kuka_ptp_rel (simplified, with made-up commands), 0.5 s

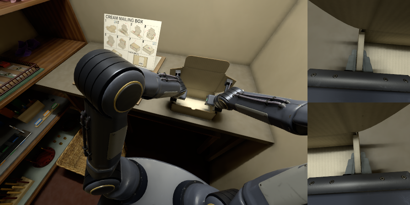R joints -23 20 -15 114 -51 24 49, 514 -182 22, 55 -1 -84, -2 -100 0, 9. L joints -57 37 -34 105 -29 25 50, 517 28 22, 54 0 -84, -1 -100 0, 10. Torso joints 358. Base. Head 16 52. Camera 44 20 545, 59 17 -79, 28 -96 0

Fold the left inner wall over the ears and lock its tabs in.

R: PTP_REL {A1 5.04, A2 5.67, A3 3.73, A4 -9.02, A5 5.58, A6 1.39, A7 -6.93}
R: GRIP(0.0)
L: PTP_REL {A1 7.66, A2 3.27, A3 4.64, A4 -8.64, A5 2.43, A6 2.43, A7 -5.44}
L: GRIP(8.3)
SET_torso({t1 0.9})
